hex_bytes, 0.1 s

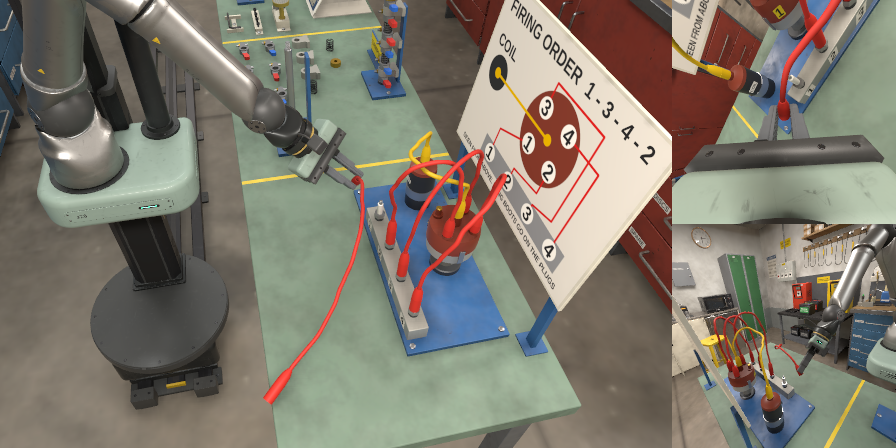R 38 714 738, 71 70 -1, -51 51 -70, 17. Base. Camera 832, 1 76 66, 100 -1 0

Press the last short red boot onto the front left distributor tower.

8717E38317A08AC79DFFF800800800
